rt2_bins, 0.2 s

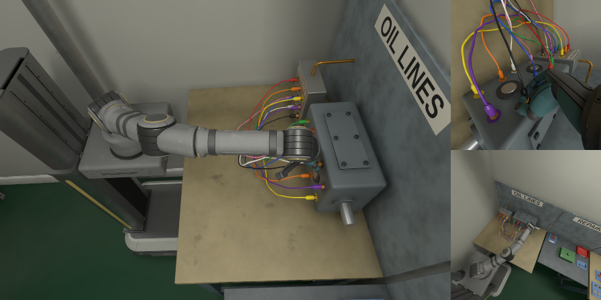R 650 -169 164, 58 -26 -77, -3 94 -34, 2, tips 17 29 90, 16 49 92, 5 38 53. Base. Camera 431 -516 810, -5 54 -84, 100 -1 -7

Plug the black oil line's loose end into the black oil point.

0 132 128 128 128 128 128 255 128 128 128 128 128 128 128 128 128 128 128 128
